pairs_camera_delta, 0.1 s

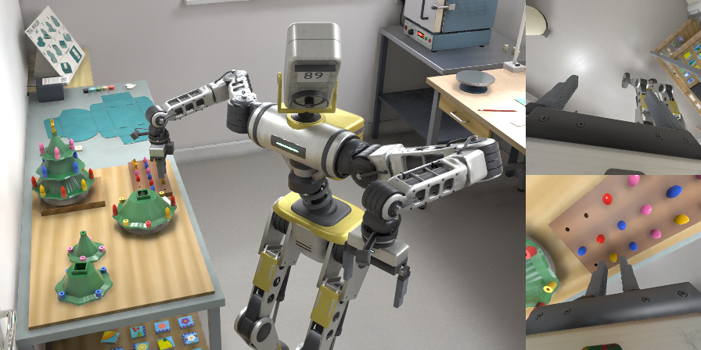R -340 -8 2103, 0 86 52, 4 -52 86, 21. L 221 226 1255, 0 86 51, -74 -35 58, 110. Base. Camera 1942, 0 -86 -51

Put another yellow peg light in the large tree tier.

R: position x=+0 y=+9 z=+6
